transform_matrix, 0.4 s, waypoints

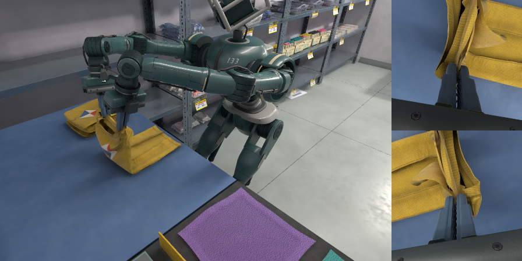R 613 -63 978, 17 22 -96, 99 -4 17, 3. L 613 41 977, 17 -24 -96, -99 -4 -17, 4. Base. Camera 905 697 1416, -56 -61 -56, -73 68 0
right matrix: 0.003 0.985 0.172 0.613 0.974 -0.042 0.223 -0.063 0.227 0.167 -0.960 0.978; gripper: 0.003
left matrix: -0.001 -0.985 0.171 0.613 -0.971 -0.040 -0.235 0.041 0.239 -0.166 -0.957 0.977; gripper: 0.004
base: 0.000 0.000 0.000

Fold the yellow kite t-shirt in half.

right matrix: 0.004 0.978 0.208 0.589 0.973 -0.052 0.225 -0.063 0.231 0.201 -0.952 0.964; gripper: 0.000
left matrix: -0.002 -0.978 0.207 0.590 -0.971 -0.048 -0.234 0.040 0.239 -0.202 -0.950 0.964; gripper: 0.000
